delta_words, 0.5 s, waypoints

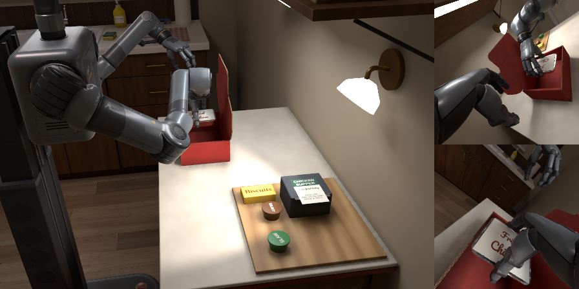R -97 649 1370, -1 100 5, -11 -5 99, 96, tips 17 -12 122, 29 105 124, 6 100 125, -17 101 122. L -150 535 1591, 32 94 -9, -73 31 61, 62, tips 17 -8 124, 27 -86 125, 6 -86 125, -13 -40 67. Base. Camera 770, -1 49 87, 100 3 0

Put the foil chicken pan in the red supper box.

R right 11 down 70 away 22 tipaway 1 ccw 1 close 14t501518505i500489503m500496499r500497501 L left 1 tipaway 0 open 1t500500500i500500500m500500500r500500500 B500500500
